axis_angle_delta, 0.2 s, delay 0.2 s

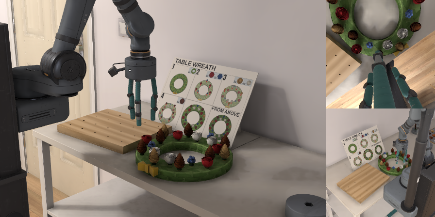R 334 -207 163, 1 0 -100, 9 -100 0, 63. Camera -645 -1271 649, 68 67 -30, 70 -71 1

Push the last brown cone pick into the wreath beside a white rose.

position: 0.0 0.0 4.2; rotation: 0.09 1.00 0.04 0.4; gripper: 11.6
